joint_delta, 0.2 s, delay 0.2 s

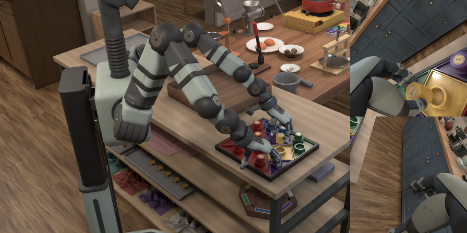R joints 157 -4 -48 126 -42 -5 -23, 432 -359 204, 0 0 -100, 100 0 0, 81, tips 13 -10 103, 18 89 104, 3 90 105, -11 90 102. L joints 123 -14 28 74 8 -11 -16, 593 -83 94, 0 -1 -100, -83 56 0, 23, tips 13 -20 104, 20 -56 105, 5 -56 105, -8 -36 47. Torso joints 737. Base. Camera 130 -1362 1039, 6 85 -53, 99 -12 -9

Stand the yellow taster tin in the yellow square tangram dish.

R500501500501500501499500t500500500r500500500 L463499510487521521479485t500486497i499509497m500508497r499499500 B500500500
